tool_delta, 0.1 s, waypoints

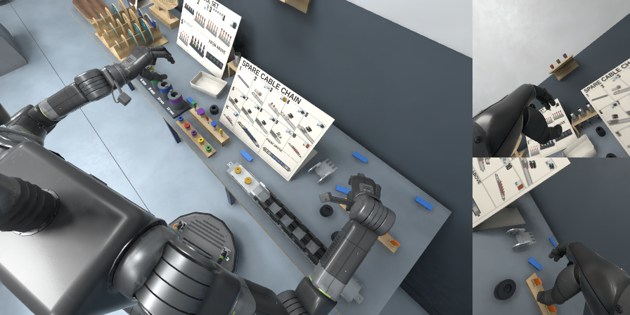R 353 696 219, 18 98 2, 37 -9 92, 74, tips 15 2 125, 23 91 126, 6 91 125, -10 40 66, -21 39 60. L -247 486 593, 50 71 50, -50 71 -50, 41, tips 15 -19 124, 24 -75 125, 6 -74 125, -10 -40 66, -22 -39 59. Base. Camera 817, -3 88 46, 100 3 0

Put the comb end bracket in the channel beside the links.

R522531512497499472501t500500500i500500500m500501500r500500501l500500500 L500500500500500500501t500500500i501500501m500499500r500500499l500500500 B500500500
